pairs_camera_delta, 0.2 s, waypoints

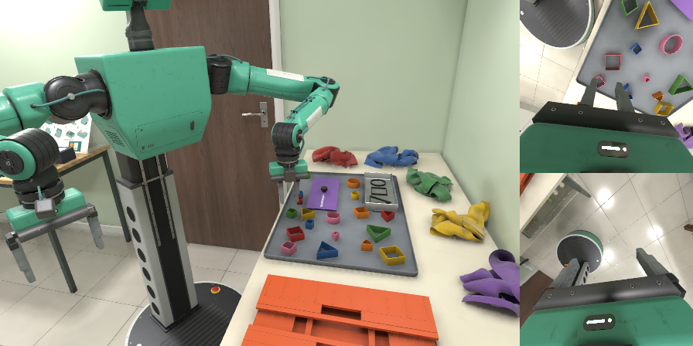R -365 159 610, 7 92 40, -68 33 -65, 110. L 93 81 1018, 7 92 39, 100 -9 4, 35. Base. Camera 640, -7 -92 -39

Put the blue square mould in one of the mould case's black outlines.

R: position x=+0 y=+0 z=+0 rotation rx=-0.1 ry=+0.0 rz=+0.0 | L: position x=+32 y=+6 z=+34 rotation rx=+0.8 ry=+9.2 rz=+3.9 | base forward=+0 left=+0 turn_left=+0.0
